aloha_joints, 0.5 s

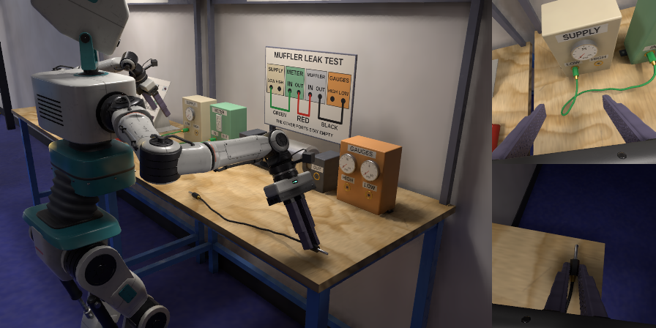R joints 102 114 -105 107 -127 86 88, 237 -718 46, -2 -52 -86, -100 4 0, 16. L joints 86 68 -71 119 -110 86 44, 517 318 166, 54 5 -84, -7 -99 -10, 100. Torso joints 335. Base. Camera -543 -1283 585, 66 67 -33, 71 -70 0
[1.508, 1.185, -1.235, 2.079, -1.923, 1.499, 0.760, 0.78, 1.782, 1.983, -1.832, 1.864, -2.216, 1.506, 1.534, 0.12, 0.335, 0.000, 0.000, 0.000]

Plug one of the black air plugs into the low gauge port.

[1.508, 1.185, -1.235, 2.079, -1.923, 1.498, 0.759, 0.78, 1.797, 1.908, -1.745, 1.889, -2.214, 1.509, 1.228, 0.00, 0.335, 0.000, 0.000, 0.000]
